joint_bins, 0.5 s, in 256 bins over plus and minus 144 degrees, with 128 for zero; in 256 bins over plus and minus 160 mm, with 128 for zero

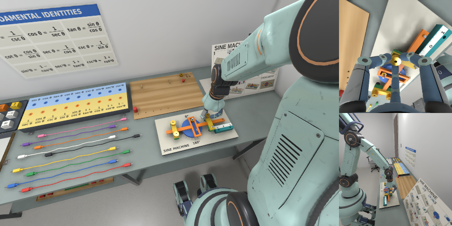R joints 11 10 125 3 35 170, 350 -73 69, 0 -1 -100, -100 5 0, 23, tips 0 -19 145, 17 10 146, -17 9 146. Torso joints 199. Base. Camera 45 194 635, 53 -13 -84, -24 -97 0

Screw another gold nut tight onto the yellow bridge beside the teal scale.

128 128 128 128 128 112 59 128 125 129 130 129 128 126 130 128 128 128 128 128
